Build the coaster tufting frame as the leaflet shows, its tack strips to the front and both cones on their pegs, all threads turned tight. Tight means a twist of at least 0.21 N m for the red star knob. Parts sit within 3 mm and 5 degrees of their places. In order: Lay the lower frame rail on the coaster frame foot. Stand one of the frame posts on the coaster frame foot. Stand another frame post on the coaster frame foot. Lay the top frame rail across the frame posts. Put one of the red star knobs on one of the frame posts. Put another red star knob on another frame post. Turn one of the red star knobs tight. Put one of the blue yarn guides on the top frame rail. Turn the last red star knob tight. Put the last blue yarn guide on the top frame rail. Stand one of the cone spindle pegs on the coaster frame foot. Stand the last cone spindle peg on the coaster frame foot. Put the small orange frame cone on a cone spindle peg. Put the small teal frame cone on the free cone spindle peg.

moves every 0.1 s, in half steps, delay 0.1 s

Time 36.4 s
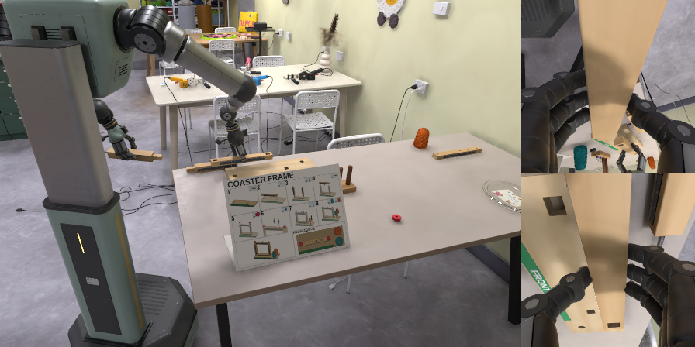C530 R477694632525596508469501595030t500476644i523524646m500524646r477524646e480592561 L351683615541591509514484598031t500524644i523476647m500476647r477476647e259575627

hold
R498498500
Rt500521492m500488497
R520502494
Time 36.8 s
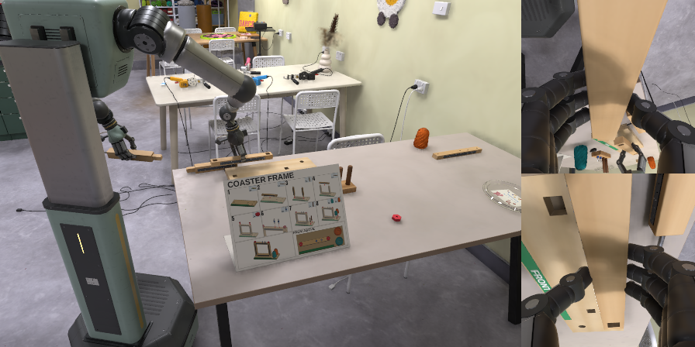C530 R476694632526596508469500595030t500476644i523524646m500524646r477524646e480592561 L351683615541591509514484598031t500524644i523476647m500476647r477476647e259575627

R558510479
R581518470502500498500
R585522470
R570522475
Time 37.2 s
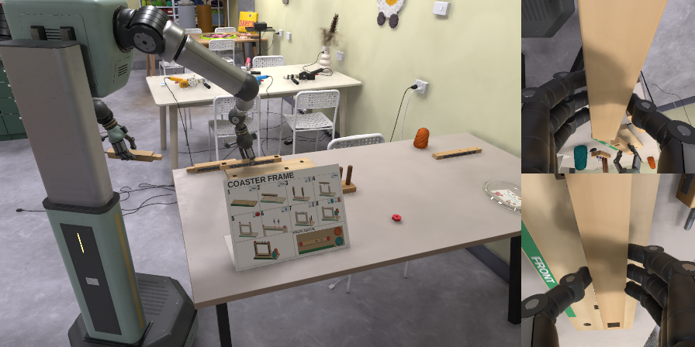C530 R489697628526596508469500595030t500476644i523524646m500524646r477524646e483590557 L351683615541591509514484598031t500524644i523476647m500476647r477476647e259575627

R548518483502500500500
R526518488
R512516494
R502514496
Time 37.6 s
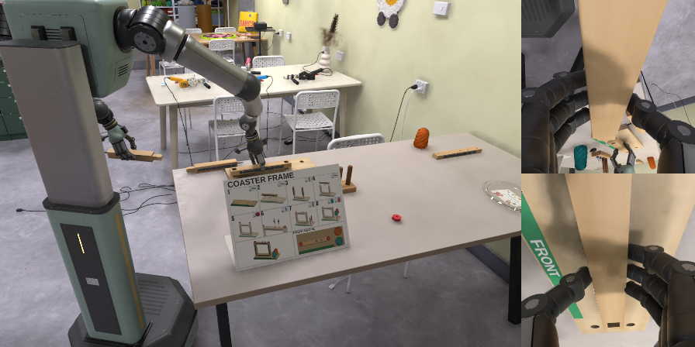C530 R499702625526596509469500595030t500476644i523524646m500524646r477524646e484589555 L351683615541591509514484598031t500524644i523476647m500476647r477476647e259575627

R498510498
R496506498
hold
hold
